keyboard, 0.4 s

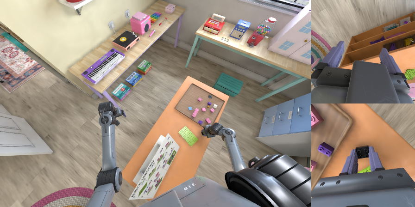R 432 951 132, 0 100 0, 21 0 -98, 30. L -285 772 221, 0 100 0, 92 0 39, 94. Base. Camera 1771, 0 91 40, 100 0 0

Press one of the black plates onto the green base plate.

R> a69 r6 s28 e35 x10
